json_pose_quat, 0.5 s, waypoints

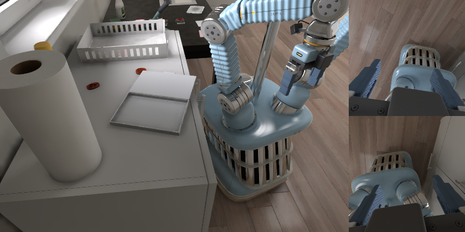R 321 -203 891, 0 0 -100, 0 -100 0, 94. L 424 203 889, 0 0 -100, 0 -100 0, 94. Camera 681 -739 1275, -68 28 -68, 39 92 -2
{"right": {"position": [0.321, -0.203, 0.891], "rotation": [0.000, -1.000, 0.000, 0.001], "gripper": 0.094}, "left": {"position": [0.424, 0.203, 0.889], "rotation": [0.000, -1.000, 0.000, 0.001], "gripper": 0.094}}

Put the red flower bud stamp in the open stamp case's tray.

{"right": {"position": [0.320, -0.203, 0.900]}, "left": {"position": [0.424, 0.203, 0.899]}}
